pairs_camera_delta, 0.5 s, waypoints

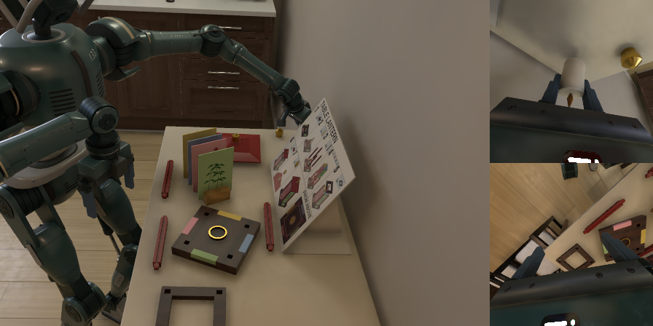R -298 76 1008, -5 82 57, 48 -48 73, 110. L 220 -125 1640, 37 56 74, -58 -49 65, 39. Base. Camera 895, 5 -82 -57

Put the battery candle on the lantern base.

R: position x=+0 y=+1 z=+0 | L: position x=-78 y=-9 z=-152 rotation rx=-2.1 ry=+1.7 rz=+1.8 grip=-9 | base forward=+0 left=+0 turn_left=+0.0
